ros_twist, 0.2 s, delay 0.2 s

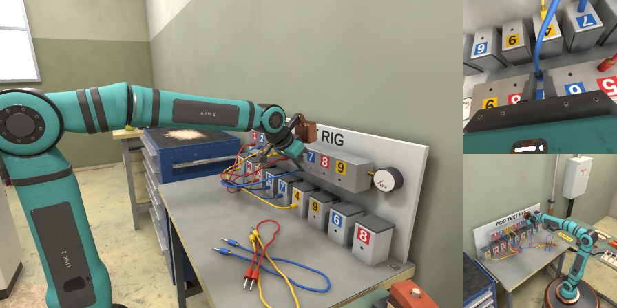R 667 -213 195, 60 -23 -77, 35 94 0, 14. Camera -61 -607 479, 68 68 -28, 70 -71 -2

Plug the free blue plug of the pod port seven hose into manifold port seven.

twist: {linear: {x: 0.052, y: -0.014, z: -0.003}, angular: {x: -0.02, y: -0.04, z: 0.00}}
gripper: {position: 0.000}
